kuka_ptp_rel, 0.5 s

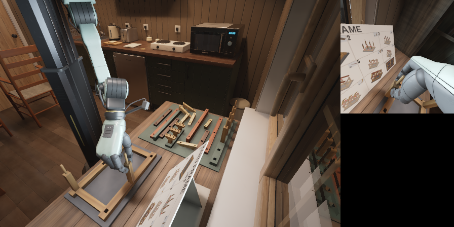R joints 61 31 91 -18 -89 43, 373 -613 135, 17 -3 -98, -27 -96 -2, 7, tips 19 36 148, 22 69 150, 9 54 76, -13 46 71. Torso joints 656. Base. Camera 533 -960 594, -1 82 -57, 100 1 -2

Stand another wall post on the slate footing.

PTP_REL {A1 6.52, A2 5.30, A3 -12.07, A4 -3.80, A5 3.62, A6 8.32}
GRIP(0.0)
